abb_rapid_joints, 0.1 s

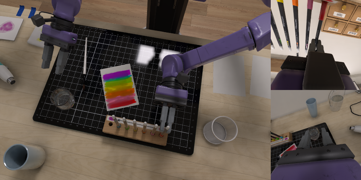R joints 161 40 13 127 -122 -46 -60, 579 -291 933, 84 -12 -53, -14 -99 0, 39. L joints 106 26 54 101 -155 -86 -33, 682 98 911, 100 3 0, -3 100 0, 8. Torso joints 601. Base. Camera 791 46 1499, -33 -10 -94, -24 97 -2
T_ROB_R: MoveAbsJ [161.2,40.2,13.1,126.6,-122.5,-46.2,-60.3], vmax, fine, tool0;
T_ROB_R: g_MoveTo 39.4;
T_ROB_L: MoveAbsJ [106.4,25.6,53.8,100.8,-155.2,-86.0,-32.7], vmax, fine, tool0;
T_ROB_L: g_MoveTo 8.4;
Set_torso [601.1];
Set_base [0.0,0.0,0.0];

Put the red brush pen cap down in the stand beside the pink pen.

T_ROB_L: MoveAbsJ [105.7,25.2,53.4,100.3,-155.8,-86.3,-32.0], vmax, fine, tool0;
T_ROB_L: g_MoveTo 0.0;
